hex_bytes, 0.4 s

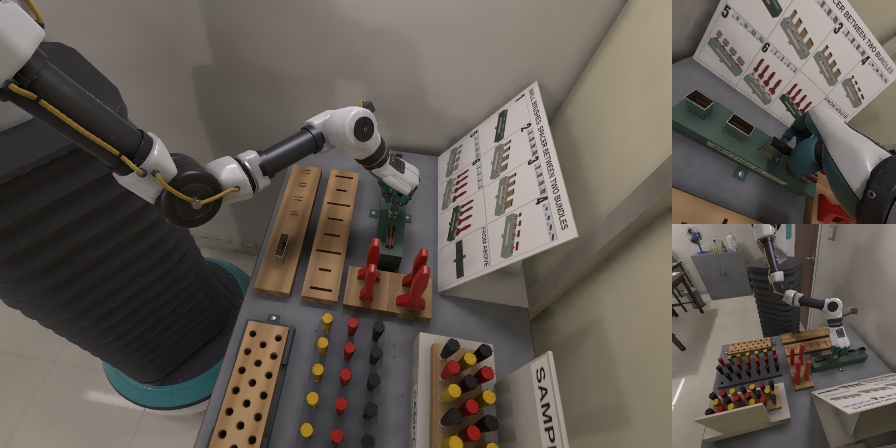R 153 636 529, 2 100 -1, 99 -2 -16, 5, tips 16 33 124, 16 61 125, 6 45 63, -10 43 56, -22 42 51. Base. Camera 704, 2 81 58, 100 -3 0

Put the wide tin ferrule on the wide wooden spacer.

7FD7F9873800800800FFF7F37F27F77F780E802800800800800800800800800800800800800
